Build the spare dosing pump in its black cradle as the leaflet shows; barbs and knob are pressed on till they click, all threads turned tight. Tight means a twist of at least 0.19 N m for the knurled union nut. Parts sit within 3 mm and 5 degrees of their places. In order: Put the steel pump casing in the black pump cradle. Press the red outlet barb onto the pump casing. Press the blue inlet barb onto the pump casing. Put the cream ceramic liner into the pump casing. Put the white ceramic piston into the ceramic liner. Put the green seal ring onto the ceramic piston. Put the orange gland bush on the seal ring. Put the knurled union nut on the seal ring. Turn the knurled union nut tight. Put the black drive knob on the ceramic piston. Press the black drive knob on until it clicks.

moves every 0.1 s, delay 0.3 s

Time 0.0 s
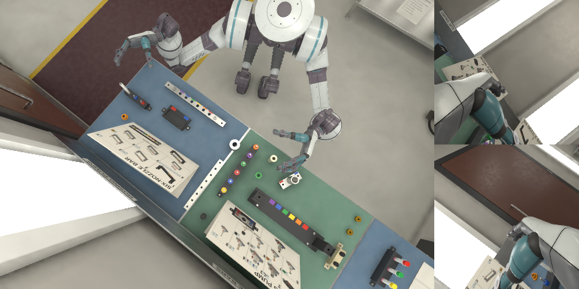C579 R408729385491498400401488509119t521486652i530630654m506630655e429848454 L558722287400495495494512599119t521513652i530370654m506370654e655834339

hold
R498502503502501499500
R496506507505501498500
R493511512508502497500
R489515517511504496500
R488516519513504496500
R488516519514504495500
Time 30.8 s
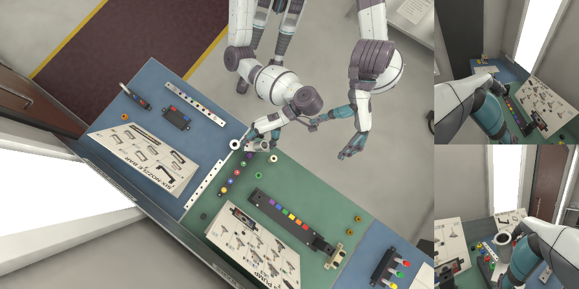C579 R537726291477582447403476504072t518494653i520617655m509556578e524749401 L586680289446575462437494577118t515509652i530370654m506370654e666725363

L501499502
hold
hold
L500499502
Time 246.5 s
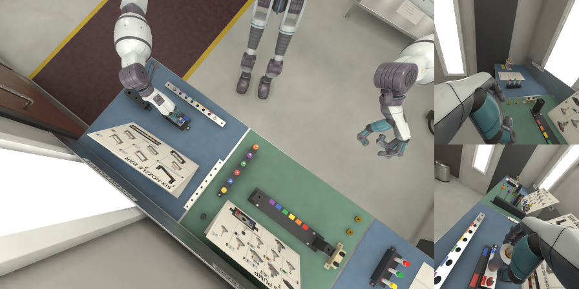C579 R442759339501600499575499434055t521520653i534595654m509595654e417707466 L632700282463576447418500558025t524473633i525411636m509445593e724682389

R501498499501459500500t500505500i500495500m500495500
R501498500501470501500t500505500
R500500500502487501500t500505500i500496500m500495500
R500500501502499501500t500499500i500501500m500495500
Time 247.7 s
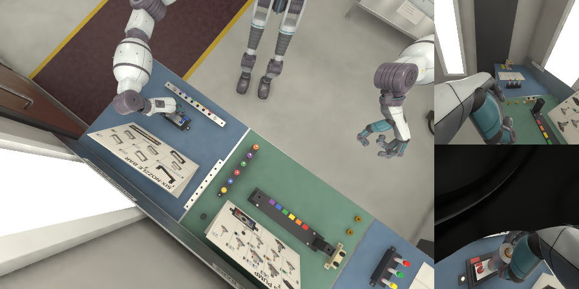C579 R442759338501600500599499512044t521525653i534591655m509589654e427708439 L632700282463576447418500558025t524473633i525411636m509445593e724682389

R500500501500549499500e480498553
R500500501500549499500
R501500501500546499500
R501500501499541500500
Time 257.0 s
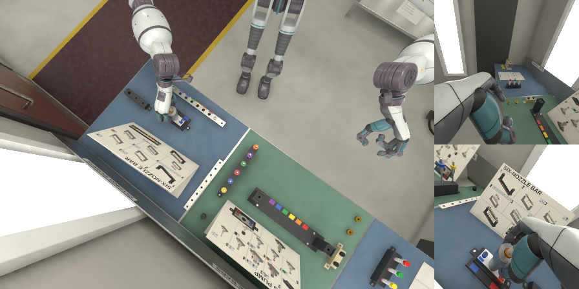C579 R442759339502600500457501410041t520525653i534589654m508586654e415705472 L631700282463576447418500558025t524473633i525411636m509445593e724682389

hold
hold
R505500498501506499500
R505500498501511499500
R505500498500508499500
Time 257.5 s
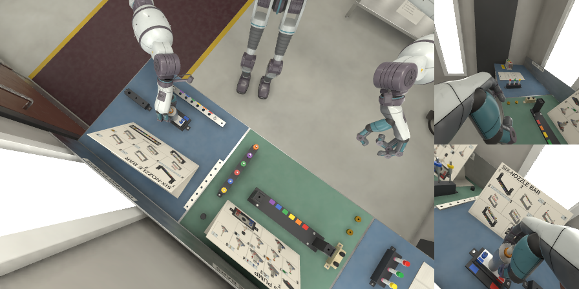C579 R442759339501600500456500410041t520526653i534589654m509586654e415706472 L631700282463576447418500558025t524473633i525411636m509445593e724682389

hold
hold
R505500498501511500500
R505500498501522500500e507510480
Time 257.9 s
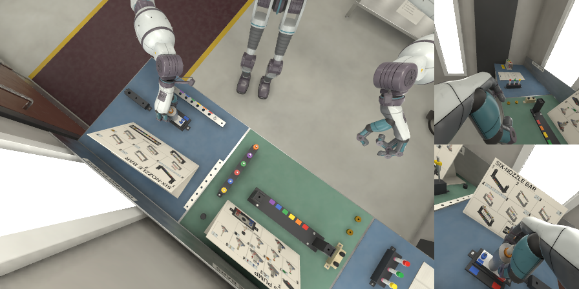C579 R442759339502600500447501415041t521526653i534589654m509586654e416707470 L631700282463576447418500558025t524473633i525411636m509445593e724682389

R505499497501527499500e509512476
R505500497501527499500e511514474
R505500497501527500500e513514472
R504500497501527500500
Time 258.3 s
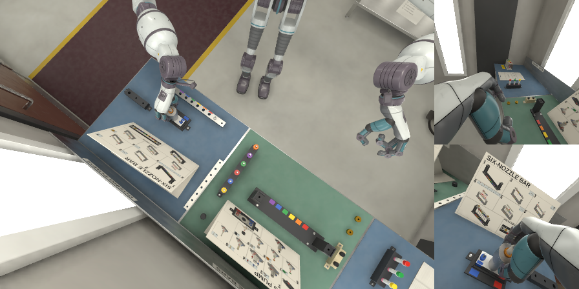C579 R442759339501600500434501425041t521526653i534589654m509586654e417709467 L631700282463576447418500558025t524473633i525411636m509445593e724682389

R504500496501527499500
R504500496501525499500
R505500496501516500500
hold
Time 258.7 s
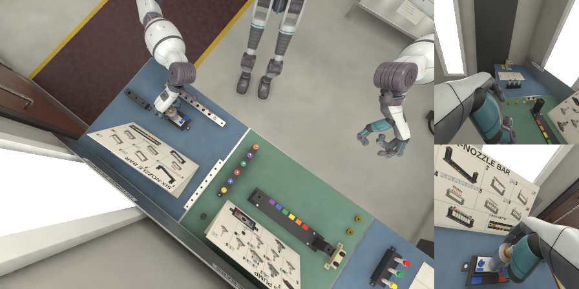C579 R442759339501600499410501457042t521526653i534589654m509586654e422714457 L631700282463576447418500558025t524473633i525411636m509445593e724682389

R504500497
hold
R501500499500500500500t508537489i497479495
R501500499
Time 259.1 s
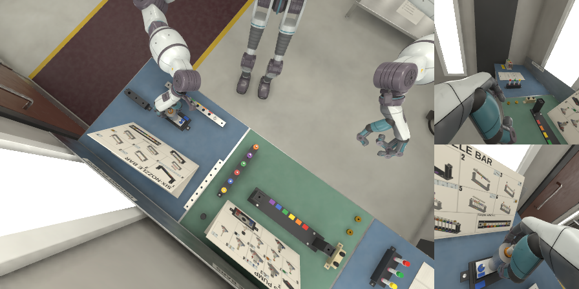C579 R442759339501600500402501480041t521526653i534590654m509586654e426718450 L631700282463576447418500558025t524473633i525411636m509445593e724682389

hold
hold
R503499496500502499500t506532491i498482496m500486496
R505499495500502498500t502514498i499492499m500494499
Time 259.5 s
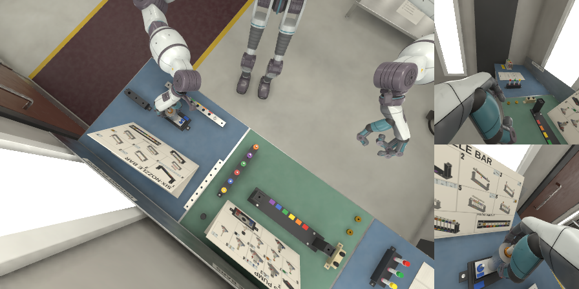C579 R442760340500600500402500480042t522526653i533590655m509586654e426718451 L632700282463576447418500558025t524473633i525411636m509445593e724682389

R505499495499491498500t500499500i500501500m500499500
R504500496499477499500m500500499
R503501498499464499500m501500500
R502500498499454498500t501500500i500501500m501499499e479477541
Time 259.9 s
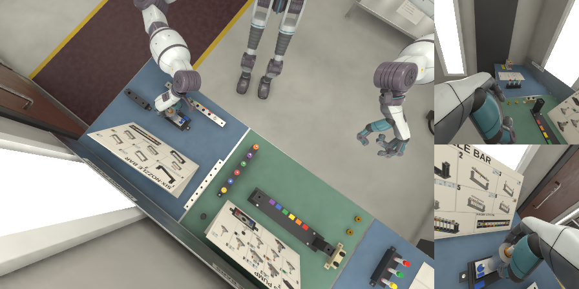C579 R442760339501600501402501482042t521526653i533591655m508587655e426718450 L631700282463576447418500558025t524473633i525411636m509445593e724682389

R501500500499449498500t501498500i500502500m500499500
R501500500498450498500t501494500i500506500m500503499
R501500500497454498500t501494500m500505499e486477531
R500499500497458498500t500497500i500503500m501504499e489475521
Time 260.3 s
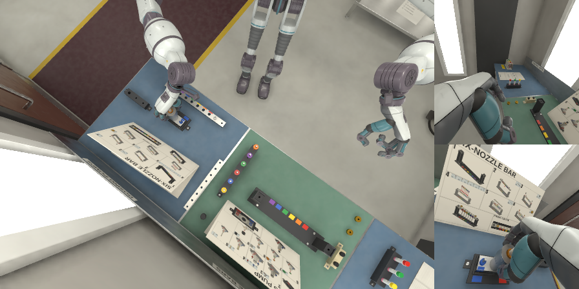C579 R443760338501600501422502438047t521524653i533592655m508591655e420712461 L632700282462576447418500558025t524473633i525411636m509445593e724682389

R498498500498462499500t499500500i500499500m501502500
R498498499498464499500t499502500
R499501500499466498500
R499500500499466498500m500499500
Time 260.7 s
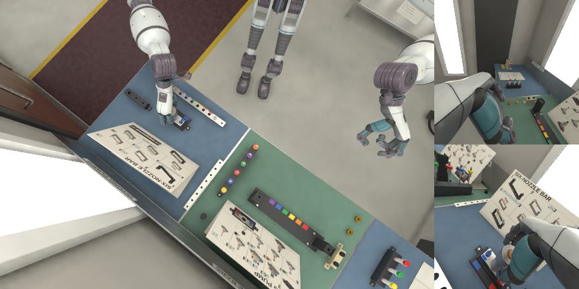C579 R444760339501600501480501402057t522519653i533597655m509595654e414702473 L632701282463576447418500558025t524473633i525411636m509445593e724682389

R499499499499466499500
R499499499499465499500
R500499499499465499500i500496500m500497500
R500500499500466499500i500495500m500496500e507507473
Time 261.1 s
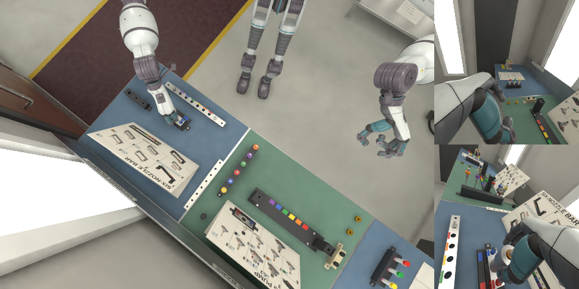C579 R443760339501600500531500405055t521520653i533596655m509596654e413700474 L632700282463576447418500558025t524473633i525411636m509445593e724682389

R500500499500476500500i500495500m500496500
Ri500495500m500496500
R500499500501500500500i500495500m500496500
Ri500495500m500496500
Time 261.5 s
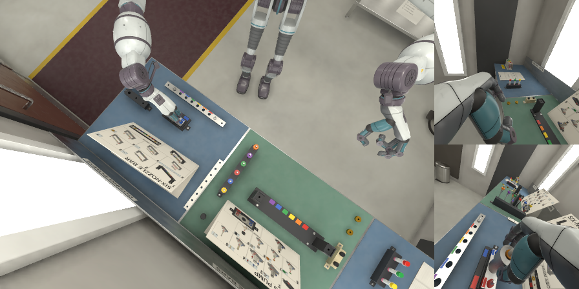C579 R443760339502600500574498432052t521520653i533592655m509593654e416703465 L632700282463576447418500558025t524473633i525411636m509445593e724682389

Ri500495500m500496500
Ri500500499m500496500
Rt501505500i500498500m500499500
R500500500500506500500t501516498i499493498m500496498
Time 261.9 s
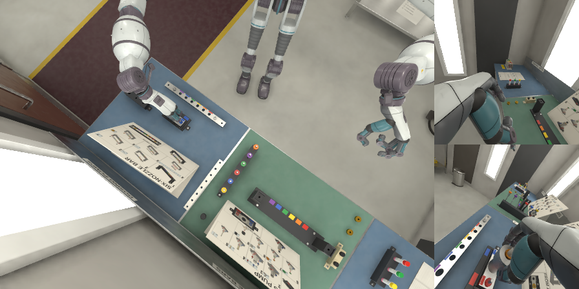C579 R443759339502600500578499438048t521520653i534587655m509588654e416704462 L632700282463576447418500558025t524473633i525411636m509445593e724682389

R500500501500517500500t502528494i499487497m499490496
R500500501500524500500t503538490i498482495m499485494
R500500501500527500500
R501500500500527500500t505537490i497480494m499483494
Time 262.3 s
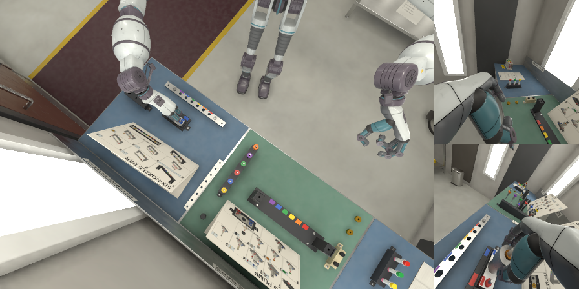C579 R443759338502600500576499435045t521521653i534586655m509586654e416704463 L632701282463576447418500558025t524473633i525411636m509445593e724682389

R501500500500527500500
R501500500500527500500
R501500501500527500500
R502500501501527500500
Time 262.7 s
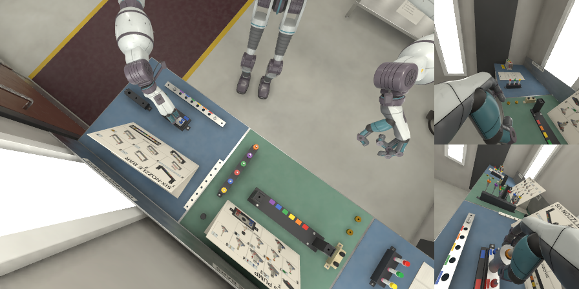C579 R443760338502600500547499412042t520523653i534585654m509586654e414701471 L632700282462576447418500558025t524473633i525411636m509445593e724682389

R502500501501527500500
R502500501501528501500e501501498
R502500500501528501500
R502500500500523501500
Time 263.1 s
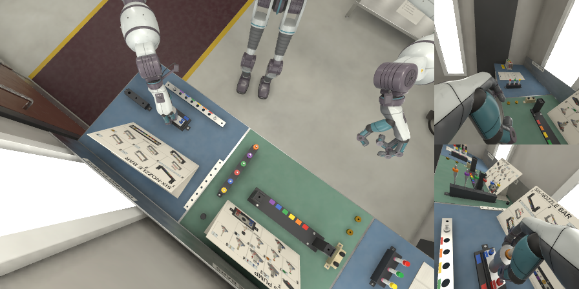C579 R443760338502600500508500400042t520523653i534585654m508586654e413699475 L632700282463576447418500558025t524473633i525411636m509445593e724682389

R503499500500516500500
R503499500501511500500
R500500500500496500500
L501501500
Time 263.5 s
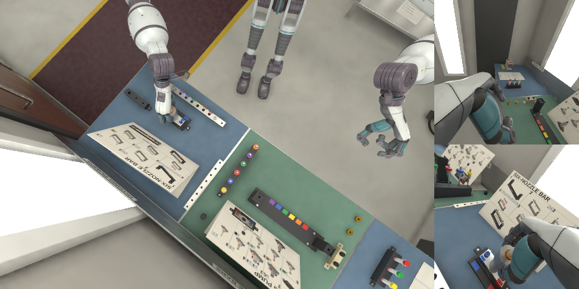C579 R443760338502600499470500405042t520523653i534585654m508586654e413701474 L632701282463576447418500558025t524473633i525411636m509445593e724682389

hold
hold
hold
R502499501500506500500
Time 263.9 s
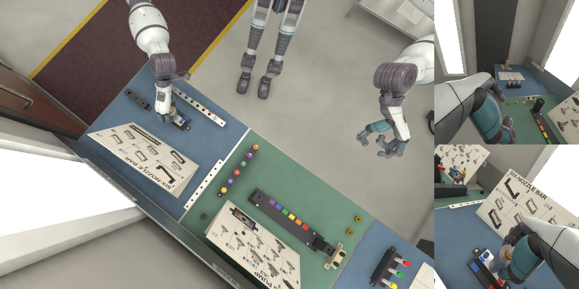C579 R442760338502600499468499405042t521523653i534585654m508585654e414701474 L632700282463576447418500558025t524473633i525411636m509445593e724682389

R503499501500511500500
R502499501500508500500
hold
hold
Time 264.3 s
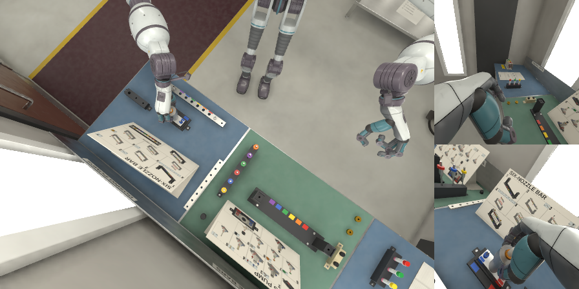C579 R443760338502600499465500406042t520523653i534585654m508585654e414702473 L632701282463576447418500558025t524473633i525411636m509445593e724682389

R502499501501506500500
R502499501501511500500
R502499500501508500500
hold
